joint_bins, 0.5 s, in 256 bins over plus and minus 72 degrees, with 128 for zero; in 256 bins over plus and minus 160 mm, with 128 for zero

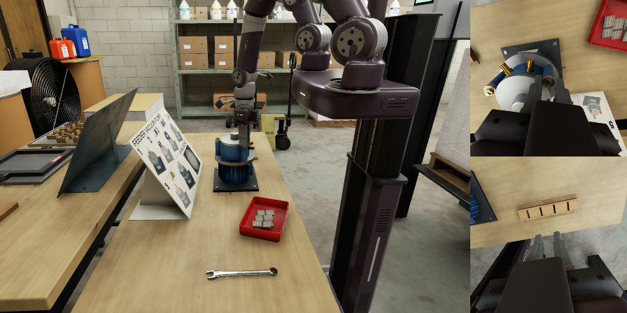R joints 46 28 28 115 2 8 -48, 272 -405 230, 1 0 -100, 1 -100 0, 20. L joints -42 34 37 96 0 13 -157, 316 -43 188, -1 1 -100, 33 94 0, 24. Torso joints 894. Base. Camera 373 894 534, -2 -92 -40, -100 3 -1

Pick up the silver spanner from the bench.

128 128 128 128 128 128 128 55 128 123 127 131 128 131 128 66 128 128 128 128
